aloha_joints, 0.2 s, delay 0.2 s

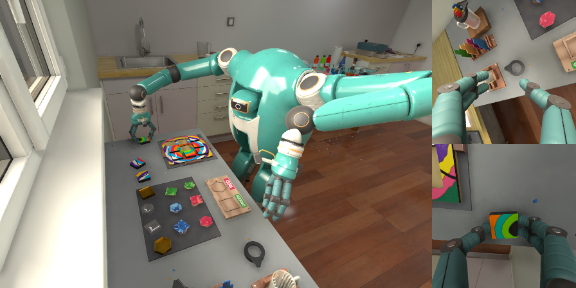R joints 56 62 -46 95 73 -89 41, 482 -314 15, 0 0 -100, 100 -3 0, 42, tips 0 -30 145, 12 30 146, -12 30 146. L joints 61 113 -58 140 -112 63 -72, 379 407 165, 42 19 -89, -56 -72 -42, 52, tips 0 35 145, 12 -34 146, -12 -34 146. Torso joints 466. Base. Camera 726 634 598, -49 -68 -54, -83 56 6
[1.068, 1.975, -1.005, 2.439, -1.948, 1.093, -1.263, 0.41, 0.000, 0.035, 0.145, 0.012, -0.034, 0.146, -0.012, -0.034, 0.146, 0.972, 1.084, -0.796, 1.650, 1.267, -1.551, 0.715, 0.34, 0.000, -0.030, 0.145, 0.012, 0.030, 0.146, -0.012, 0.030, 0.146, 0.466, 0.000, 0.000, 0.000]

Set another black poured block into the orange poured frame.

[1.068, 1.976, -1.005, 2.440, -1.948, 1.092, -1.263, 0.41, 0.000, 0.036, 0.145, 0.012, -0.033, 0.146, -0.012, -0.034, 0.146, 0.981, 1.105, -0.787, 1.688, 1.270, -1.565, 0.712, 0.22, 0.000, -0.019, 0.143, 0.012, 0.022, 0.145, -0.012, 0.022, 0.145, 0.466, 0.000, 0.000, 0.000]
